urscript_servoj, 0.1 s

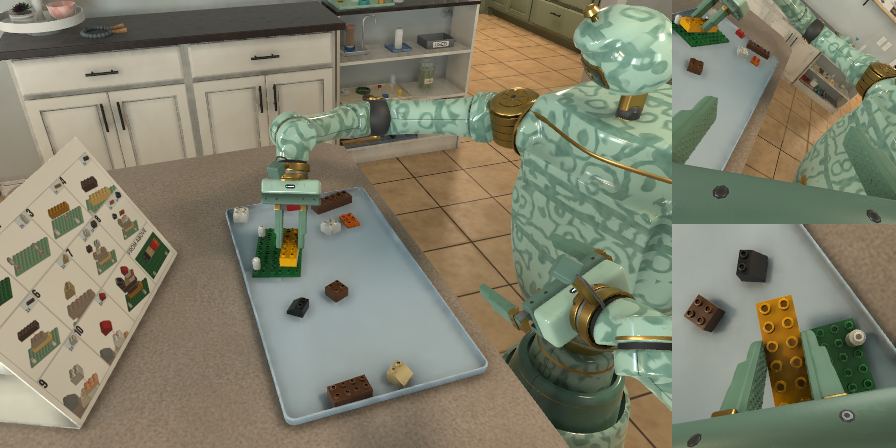R joints 79 57 -59 89 -110 87 -56, 589 -280 74, 29 48 -82, 85 -52 0, 31. L joints 58 40 -16 108 -86 100 -45, 431 138 246, -16 -95 -25, -92 5 40, 110. Torso joints 282. Base. Camera 923 513 707, -40 -72 -57, -88 48 0
servoj([1.3831, 0.9902, -1.0359, 1.5610, -1.9116, 1.5153, -0.9764]) # right
rq_move(184) # right
servoj([1.0090, 0.7020, -0.2817, 1.8917, -1.5021, 1.7530, -0.7869]) # left
rq_move(0) # left
set_torso([0.282])
set_base([0.000, 0.000, 0.0000])

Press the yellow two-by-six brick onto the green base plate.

servoj([1.3469, 1.0651, -1.0306, 1.5063, -1.8299, 1.5302, -1.1689]) # right
rq_move(207) # right
set_base([0.000, 0.000, -0.0001])
